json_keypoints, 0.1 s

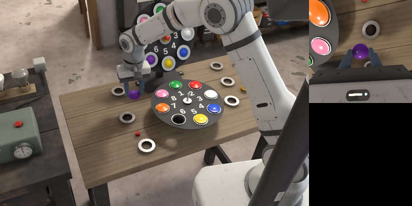R 505 348 93, 0 0 -100, -13 99 0, 43. Camera -356 446 847, 72 -15 -68, -18 -98 2
{"arm": {"points": [504.6, 347.5, 212.7, 509.3, 316.6, 92.6, 501.0, 379.0, 92.8]}}

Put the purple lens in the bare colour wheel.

{"arm": {"points": [458.5, 319.0, 231.6, 463.7, 290.2, 111.5, 454.2, 348.5, 111.6]}}
